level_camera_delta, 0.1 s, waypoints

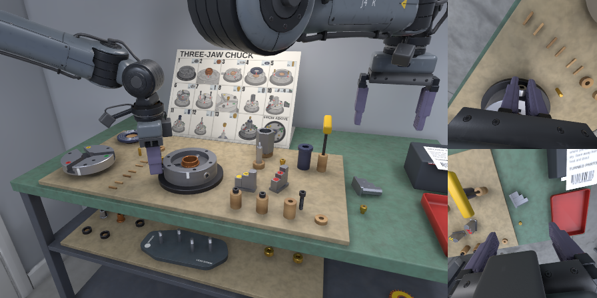R 311 196 528, 0 100 0, 94 0 -34, 94. L -169 330 605, 0 100 0, -20 0 98, 17. Base. Camera 382, -1 43 90, 100 2 0

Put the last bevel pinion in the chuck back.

R499500500500500500500 L500500500500500500483 B501501500
